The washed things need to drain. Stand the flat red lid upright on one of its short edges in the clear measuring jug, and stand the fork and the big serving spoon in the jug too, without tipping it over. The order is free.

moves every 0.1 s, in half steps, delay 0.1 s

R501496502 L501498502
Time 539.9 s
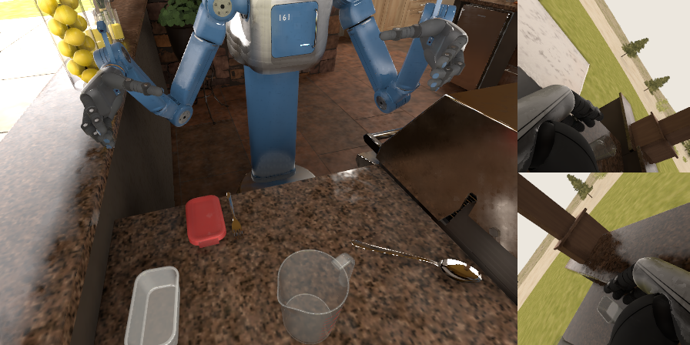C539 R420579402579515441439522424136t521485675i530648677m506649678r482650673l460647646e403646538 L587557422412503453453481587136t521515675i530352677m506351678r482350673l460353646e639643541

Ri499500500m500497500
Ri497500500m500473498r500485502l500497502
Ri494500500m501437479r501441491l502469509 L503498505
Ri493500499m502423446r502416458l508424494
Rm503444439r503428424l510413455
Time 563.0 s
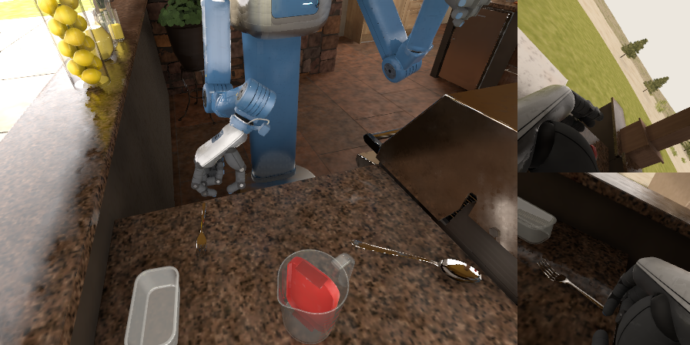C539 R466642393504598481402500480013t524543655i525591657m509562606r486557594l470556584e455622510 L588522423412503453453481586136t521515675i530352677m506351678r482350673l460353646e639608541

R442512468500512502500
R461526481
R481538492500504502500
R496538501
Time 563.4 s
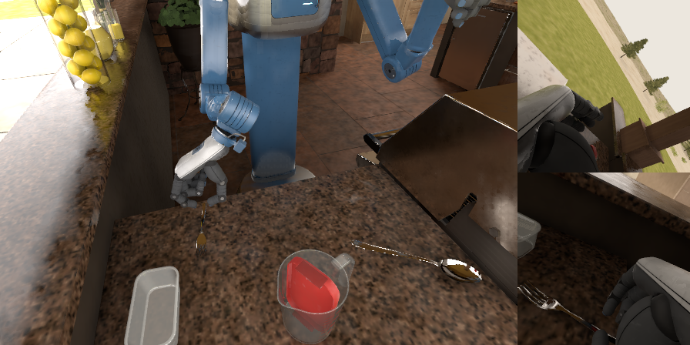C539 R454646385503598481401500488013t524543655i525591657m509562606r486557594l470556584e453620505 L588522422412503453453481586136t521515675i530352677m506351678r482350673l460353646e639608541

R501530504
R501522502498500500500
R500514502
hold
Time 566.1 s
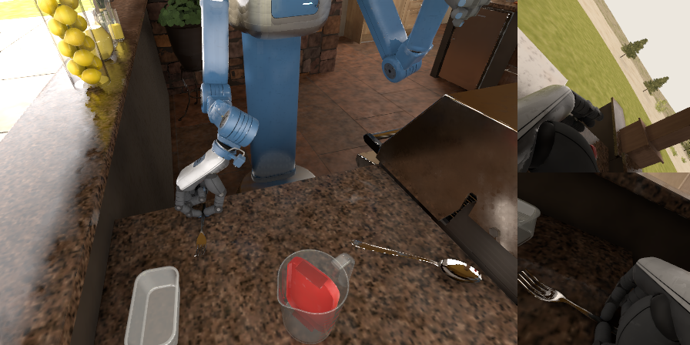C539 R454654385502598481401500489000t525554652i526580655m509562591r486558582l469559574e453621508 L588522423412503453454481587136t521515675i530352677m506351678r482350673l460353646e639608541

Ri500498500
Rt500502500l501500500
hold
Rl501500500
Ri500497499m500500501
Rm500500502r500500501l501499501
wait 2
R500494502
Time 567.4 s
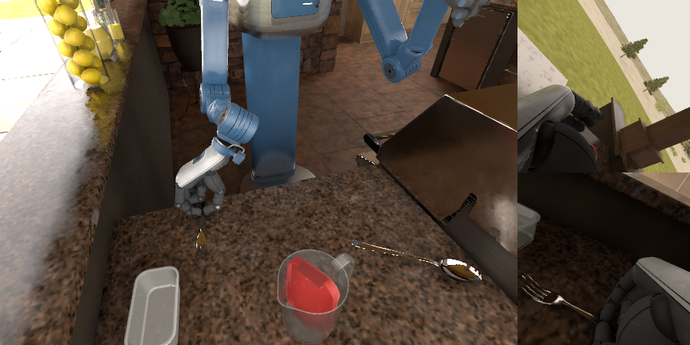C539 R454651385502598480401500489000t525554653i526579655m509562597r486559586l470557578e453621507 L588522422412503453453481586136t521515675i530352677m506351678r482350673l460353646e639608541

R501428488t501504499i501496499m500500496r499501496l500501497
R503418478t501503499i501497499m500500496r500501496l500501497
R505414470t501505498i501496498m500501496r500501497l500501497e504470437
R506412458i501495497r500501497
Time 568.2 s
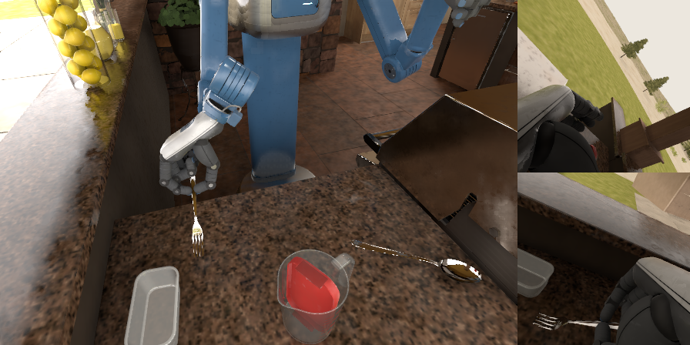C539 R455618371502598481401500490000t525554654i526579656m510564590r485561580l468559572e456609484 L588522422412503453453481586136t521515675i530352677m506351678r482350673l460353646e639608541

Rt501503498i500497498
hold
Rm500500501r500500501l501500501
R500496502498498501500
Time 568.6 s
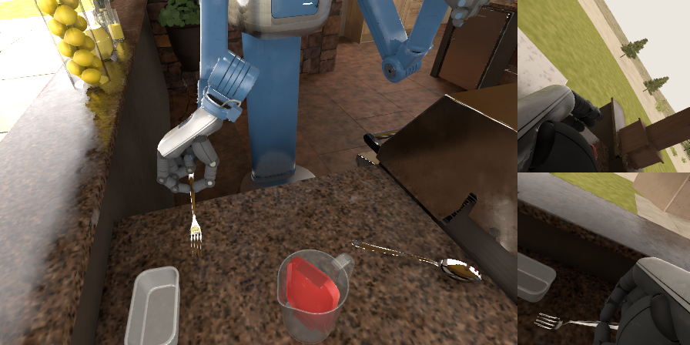C539 R455617370502598481401500490000t525554654i526579656m510564589r486561579l468559572e456608483 L588522423412503453453481587136t521515675i530352677m506351678r482350673l460353646e639608541

R504492499499494504500
R510484494503488507500
R515476487506482510500
R521470482507476512500e504482474
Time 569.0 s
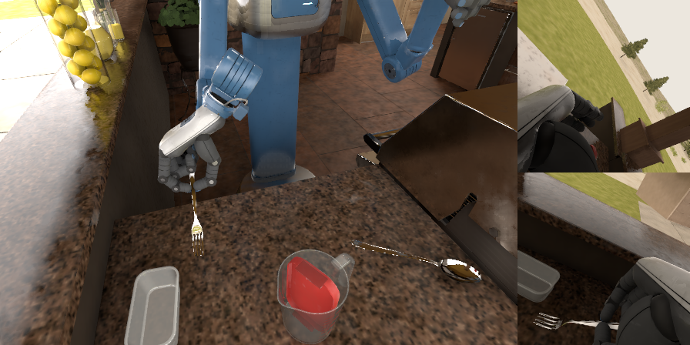C539 R457615369500598482401496483000t525554654i526579656m510564590r486561580l469559573e455608482 L588522423412503453453481586136t521515675i530352677m506351678r482350673l460353646e639608541

R525464481509470516500e516484477
R527460480509468516500t501504498
R527460480507468516500t501505498i501496498e506482475
R528462478506468518500t501506498i501495498m500500499r499500499e519486480
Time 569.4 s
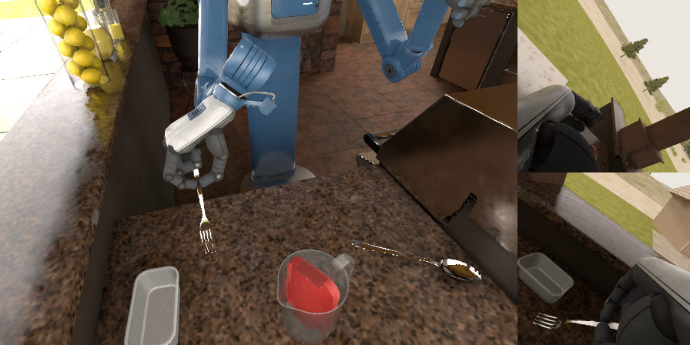C539 R462608365491599489409487462000t525554654i526579656m510564590r486561580l469559573e456604477 L588522422412503453453481586136t521515675i530352677m506351678r482350673l460353646e639608541

R528460478506468518500t501507497i501494497l500500499e519484478
R530460478507468516500t501508496
R532458479507468516500i501493496
R532460477508468518500
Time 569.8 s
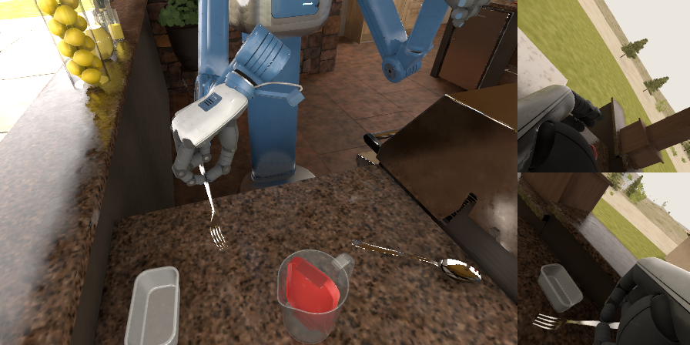C539 R469598359479597492425478437000t525554654i526579656m510564589r485561580l468559572e457599471 L588522422412503453453481586136t521515675i530352677m506351678r482350673l460353646e639608541

R533458475508468518500t502509496i502492496
R532458477507468516500
R534458477507468514500
R536458476507468516500
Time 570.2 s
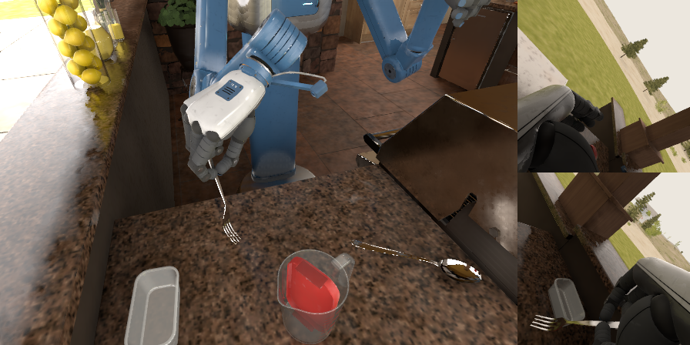C539 R474591354468594492443474422000t525554654i527579656m510564589r485561580l468559572e457595466 L588522422412503453453481586136t521515675i530352677m506351678r482350673l460353646e639608541

R537458474507468516500
R539458472509468516500
R539458472509468516500
R544458471507466516500
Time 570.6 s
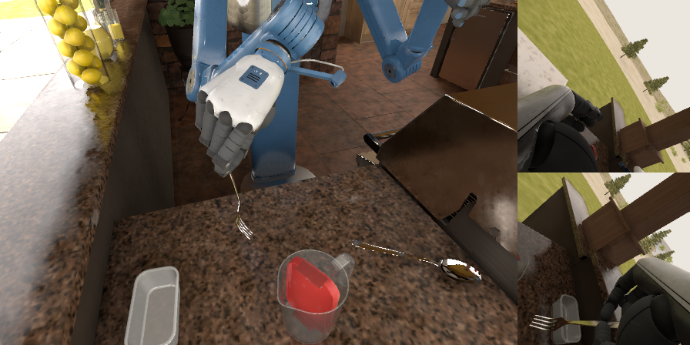C539 R482582347457590491466475409000t525554654i527579656m510564589r485561580l468559572e457588460 L588522423412503453453481586136t521515675i530352677m506351678r482350673l460353646e639608541

R544460471507468514500
R546462470509468514500
R548464468509468516500e513456468
R551464465507466516500
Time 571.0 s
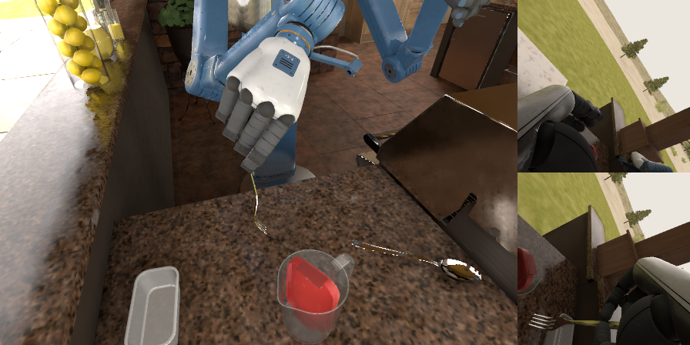C539 R492574340449585486492479403000t525554654i527579656m510564589r485561580l468559572e460580454 L588522423412503453453481586136t521515675i530352677m506351678r482350673l460353646e639608541

R554468463507466516500
R558472462507468514500
R563478457507468514500
R566482454509468514500e531442470
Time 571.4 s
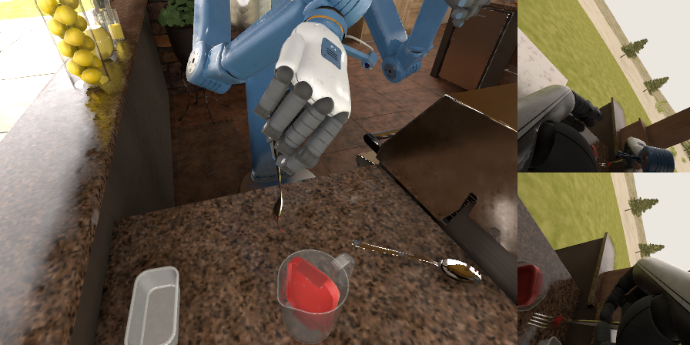C539 R504568330441578479518487402000t525554654i527579656m510564589r485561580l468559572e464571447 L588522422412503453453481586136t521515675i530352677m506351678r482350673l460353646e639608541

R568492454507468514500e533442471
R563498457506470512500
R553504467504476509500
R538504476501484504500
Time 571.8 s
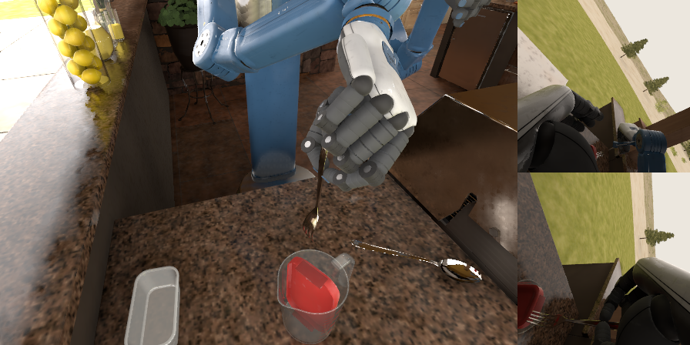C539 R518567320437572472539498408000t525554654i527579656m510564589r485561580l468559572e472559442 L588522422412503453453481586136t521515675i530352677m506351678r482350673l460353646e639608541

R519502488500490500500
hold
hold
Rt501506497i500494497r500501499
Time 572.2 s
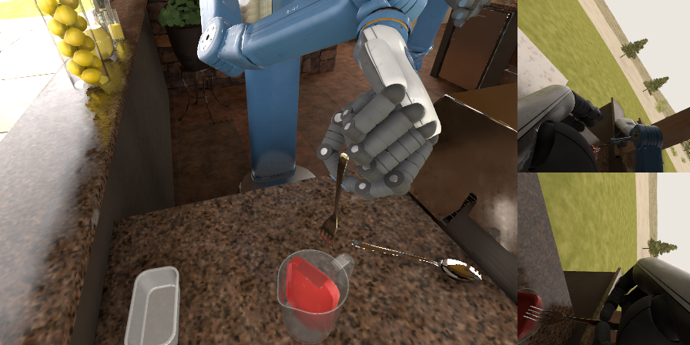C539 R522567317437571469544500410000t525554654i527579656m510564589r485561580l468559572e476556441 L588522423412503453454481587136t521515675i530352677m506351678r482350673l460353646e639608541

Rt502504498i500497498
Rr500501500
Rt501504498m500500501r500500501l501500501
hold
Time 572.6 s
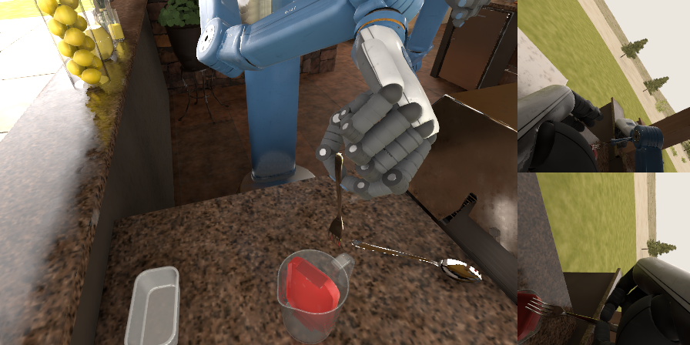C539 R522567317438572468544499410000t526554655i526579656m510564589r485561579l468560572e475556441 L588522423412503453453481586136t521515675i530352677m506351678r482350673l460353646e639608541

R497498503
hold
hold
hold
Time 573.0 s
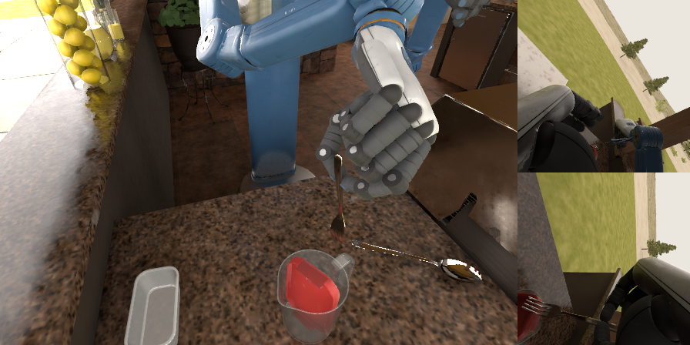C539 R522567317438572468544499410000t526554655i526579656m510564590r486561580l469560573e475557441 L588522423412503453454481587136t521515675i530352677m506351678r482350673l460353646e639608541

R489500502499500504500
R480504499496500507500
R474518498496500507500
R476534497497500505500
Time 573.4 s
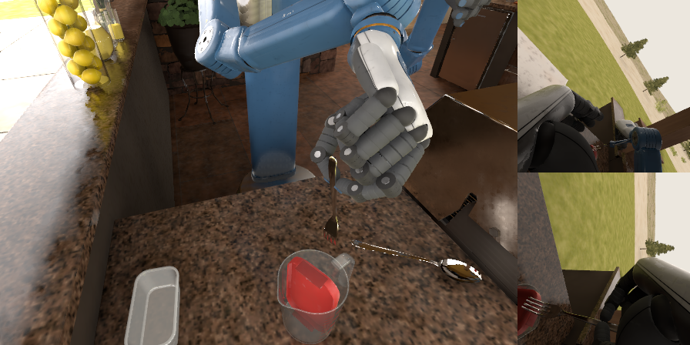C539 R519568316435569467544499410000t526554655i526579656m510564590r486561580l469560573e474557441 L588522423412503453454481587136t521515675i530352677m506351678r482350673l460353646e639608541

R486550499
R496560501500500502500
R501570504
R503574505497500503500
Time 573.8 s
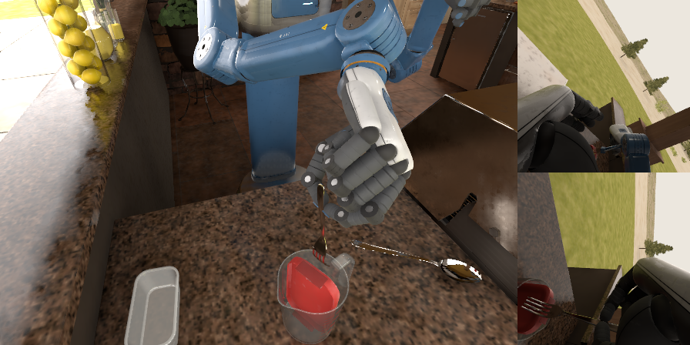C539 R517580316434567467544500410000t526554655i526579656m510564590r486561580l469560573e472562443 L588522423412503453453481586136t521515675i530352677m506351678r482350673l460353646e639608541

R508578508496500507500i500497499
R514584511495500511500
R518588510493498513500t501506497i501496498
R516588510493498513500t501507497i501495498m500500499r500500499
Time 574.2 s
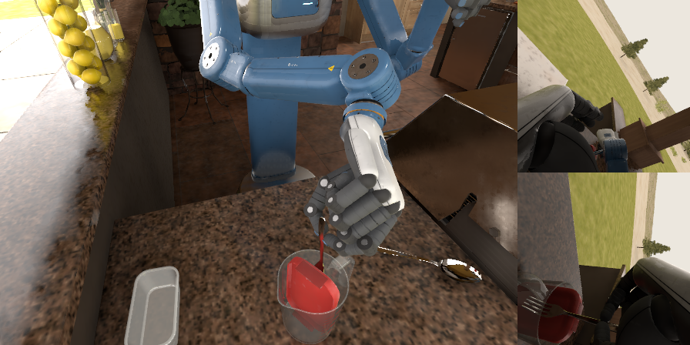C539 R519598317430562466543500410000t526554655i526579656m510564590r486561580l469560573e475568447 L588522423412503453453481586136t521515675i530352677m506351678r482350673l460353646e639608541

R512572509494498509500t501508496i501494497l501500499
R508554508497498505500i501493497
R501534504t501509495i501492496e516498500
R497520503e511494496
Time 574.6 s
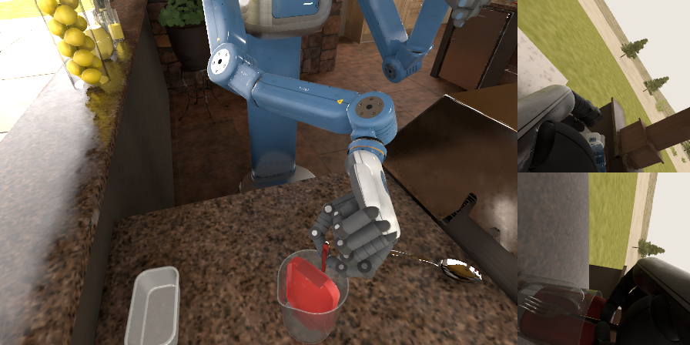C539 R521613318426557464544500410000t526554655i526579656m510564589r486561580l469559572e479573450 L588522422412503453453481586136t521515675i530352677m506351678r482350673l460353646e639608541

R497508503
R497502503500500500500t501508495i501494497
Rt501505497i501496499
Rt501504497i501497499
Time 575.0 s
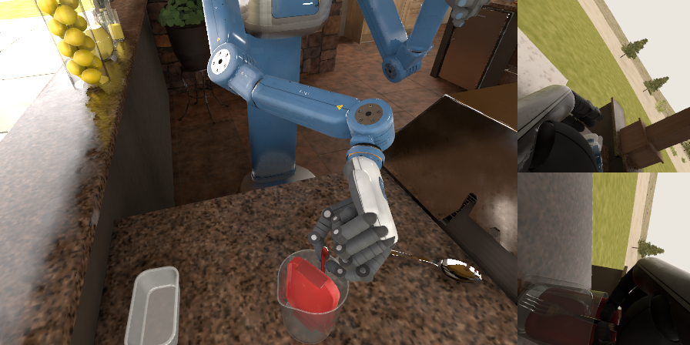C539 R521615318426556464544500410000t526554655i526579656m510564589r486561580l469559572e479574450 L588522423412503453453481586136t521515675i530352677m506351678r482350673l460353646e639608541

Ri500497499m500500501l500500501
hold
R497494503r500500501
R495494503
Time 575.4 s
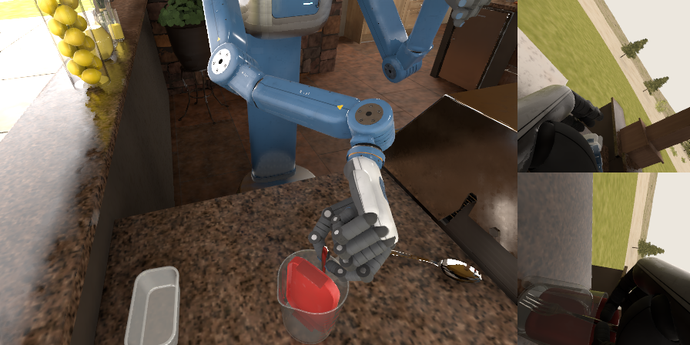C539 R521615318426556464544500410000t526554654i526579656m510564590r486561580l468559573e479574450 L588522423412503453454481586136t521515675i530352677m506351678r482350673l460353646e639608541

hold
hold
hold
Rt500502499i500499499
Rt500500501i500499500
